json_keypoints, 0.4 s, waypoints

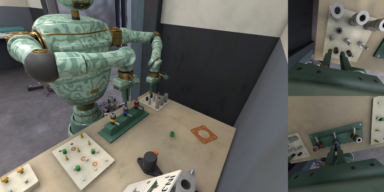R 419 6 159, 0 0 -100, 0 -100 0, 9. L 369 314 54, 1 1 -100, 1 -100 -1, 27. Base. Camera 843 -406 543, -52 68 -52, 77 63 6
{"right": {"points": [419.4, 6.2, 278.6, 419.3, 20.6, 158.6, 419.2, -8.0, 158.6]}, "left": {"points": [367.9, 313.9, 174.4, 368.7, 291.2, 54.2, 368.4, 337.8, 54.5]}, "base": [0.0, 0.0, 0.000]}

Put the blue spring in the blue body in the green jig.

{"right": {"points": [418.6, 6.8, 264.9, 418.3, 16.8, 144.9, 418.2, -3.2, 144.9]}, "left": {"points": [367.9, 313.6, 174.4, 368.7, 291.0, 54.3, 368.3, 337.6, 54.6]}, "base": [0.1, 0.1, 0.000]}
